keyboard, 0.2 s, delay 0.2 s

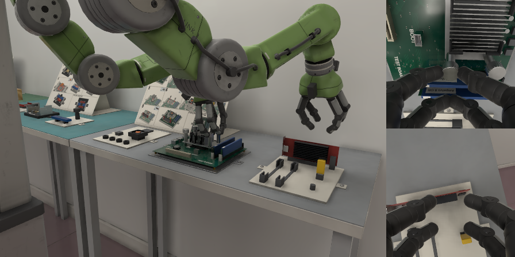R 338 172 741, 30 90 30, 71 0 -71, 30, tips 18 -23 147, 18 23 147, -18 23 147, -18 -23 147. L 69 231 863, 22 97 -15, 57 0 82, 13, tips 18 14 146, 18 -15 146, -18 -5 145, -18 5 145. Base. Camera 1192, 0 25 97, 100 -1 0

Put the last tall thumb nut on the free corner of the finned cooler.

L> a6 s2 e26 x13
